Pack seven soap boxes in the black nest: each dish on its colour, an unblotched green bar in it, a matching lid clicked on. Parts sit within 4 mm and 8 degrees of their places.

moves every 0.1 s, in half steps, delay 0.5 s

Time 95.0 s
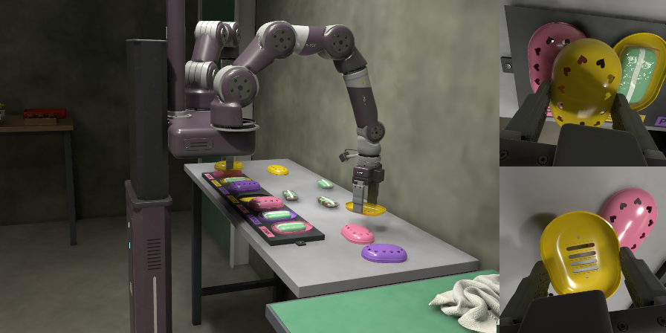C513 R585609597501600499440500420084e554490590 L481610723499600500527500404072e480483718

R403500574502468502500
R405500572502468502500 L498500498
R407500572502468502500
R405500572502468502500
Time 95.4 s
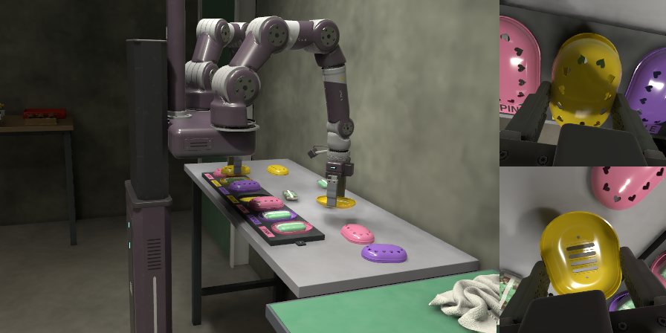C513 R566610612501600499460500409084e545486602 L487611709499600500532500405072e489485712

R405500574500468502500 Le513500515
R405500572500468502500e458504531 Le511502517
R405500572502468502500e423506545
R403500574502468500500e423510543 L500498498500498500490
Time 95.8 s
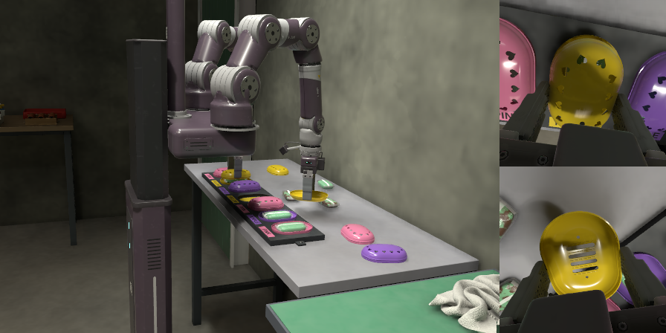C513 R547610627501600499481500402084e534485615 L487614709500600500532500405075e490488713

R405500570502468500500e425512539
R422504557502470502500
R443512543502474502500
R469526522500484502500
